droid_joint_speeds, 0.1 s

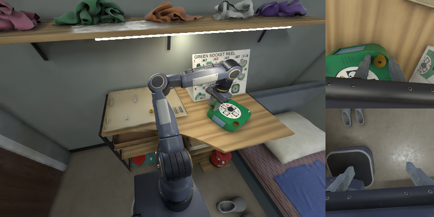R joints -12 -5 -24 109 -23 72 -5, 328 -348 842, 0 0 -100, 0 -100 0, 110. L joints 91 41 107 92 -60 104 -160, 357 449 859, 0 0 -100, -18 98 0, 38. Torso joints 295. Base. Head 78 47. Camera -13 79 1309, 14 67 -73, 98 -20 0

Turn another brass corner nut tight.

[0.00, 0.00, 0.00, 0.00, 0.00, 0.00, 0.00, 0.00, 0.00, -0.03, -0.06, -0.05, 0.02, -0.03, 0.18, 0.66, 0.000, 0.000, 0.000, 0.00, 0.00, 0.00]
